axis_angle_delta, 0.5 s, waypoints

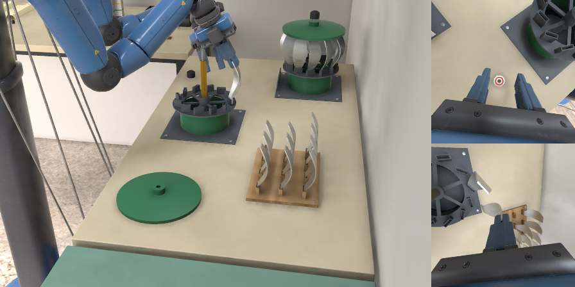R 507 44 227, 47 -6 -88, 87 -11 48, 1. L 461 325 102, 24 -44 -86, -87 -50 1, 46. Base. Camera 424 -1307 750, 2 87 -50, 100 -3 -1

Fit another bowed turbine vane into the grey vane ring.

right position: -2.0 2.3 -0.4; gripper: 0.0
left position: 0.0 0.0 0.0
